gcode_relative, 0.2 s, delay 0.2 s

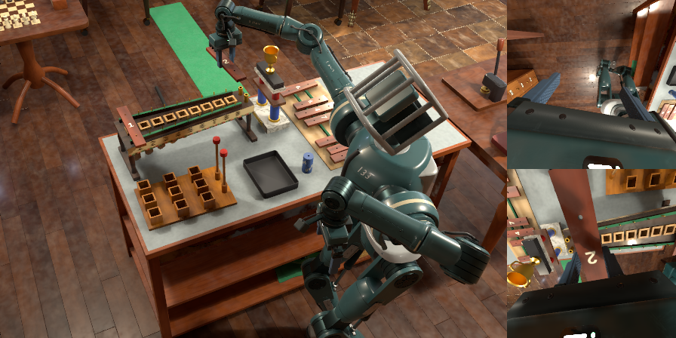R 427 -613 404, 1 0 -100, 93 37 1, 39. L 293 297 458, 0 0 -100, 0 -100 0, 110. Base. Camera 636 1076 1577, -13 -69 -71, -99 17 2

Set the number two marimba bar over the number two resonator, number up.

T1 G91 G1 X0.0 Y0.0 Z0.0 A0.0 B0.0 C0.0 S31.4
M100 (base) 28.7 14.6 -0.4
